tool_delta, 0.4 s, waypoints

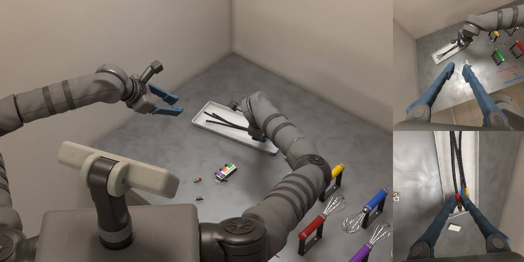R 156 1462 1548, 11 87 47, 38 -48 79, 10. L -108 1176 1373, 60 68 43, 34 27 -90, 22. Camera 1515, -3 68 73, 100 4 0

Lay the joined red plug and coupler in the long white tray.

R499493526500500500490 L500500500500500500500
